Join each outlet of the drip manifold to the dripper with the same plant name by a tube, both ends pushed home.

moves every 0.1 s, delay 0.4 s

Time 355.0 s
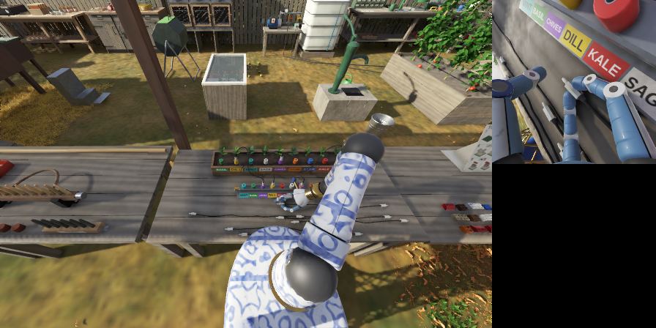C551 R549704344429571501571571499034t500449647i513499643m489499642e580581326 E500551

Ri478496485m520495486
Rm522494484
Ri478496485m522495484
hold
Ri479499487m522498486
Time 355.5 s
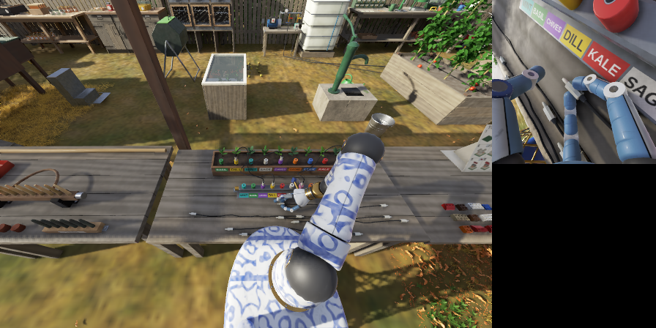C551 R549704344429571501571571499035t500448647i513499643m489499642e580581326 E500551

hold
Rm521499487
hold
hold
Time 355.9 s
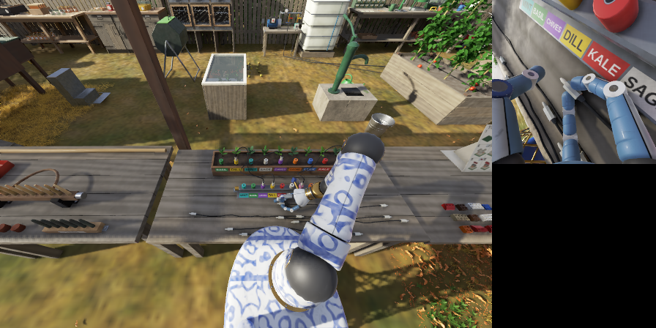C551 R549704344429571501571571499035t500448647i512497641m489497640e580581326 E500551

R500485500
R501469500501499499500
R504455502504497492500
R509448505506494485500
R512448507507490480500
